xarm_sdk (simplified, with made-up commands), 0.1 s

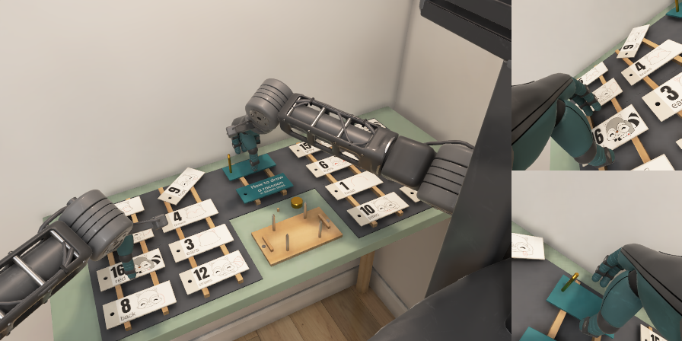R 741 6 868, 3 0 -100, 99 12 3, 58, tips 15 10 124, 24 83 125, 7 83 125, -10 40 66. L 533 299 873, 2 1 -100, -99 -12 -2, 61, tips 15 -9 124, 24 -85 125, 6 -85 125, -10 -40 66. Base. Camera -22 193 1469, 75 -20 -63, -31 -95 -6
right.set_servo_cartesian([741.3, 5.6, 868.5, 178.4, 0.4, 96.8])
right.set_gripper_position(512)
right.move_thumb(15.0, 10.5, 124.4)
right.move_index(23.8, 83.3, 125.4)
right.move_middle(6.7, 83.2, 125.4)
right.move_ring(-10.0, 40.2, 66.4)
left.set_servo_cartesian([532.9, 298.6, 872.6, -178.9, 0.4, -83.2])
left.set_gripper_position(543)
left.move_thumb(15.0, -8.7, 124.5)
left.move_index(23.6, -84.8, 125.3)
left.move_middle(5.8, -85.3, 125.3)
left.move_ring(-9.7, -40.3, 66.0)
base.move(0.0, 0.0, 0.0)

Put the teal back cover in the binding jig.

right.set_servo_cartesian([742.3, 8.7, 849.5, 178.4, 0.2, 96.5])
right.set_gripper_position(514)
right.move_thumb(15.1, 10.2, 124.4)
right.move_index(23.8, 83.7, 125.4)
right.move_middle(6.8, 83.3, 125.4)
right.move_ring(-9.9, 40.2, 66.5)
left.set_servo_cartesian([532.9, 299.1, 872.6, -178.9, 0.4, -83.2])
left.set_gripper_position(546)
left.move_thumb(15.2, -8.5, 124.5)
left.move_index(23.5, -85.0, 125.3)
left.move_middle(5.8, -85.5, 125.3)
left.move_ring(-9.7, -39.5, 66.1)
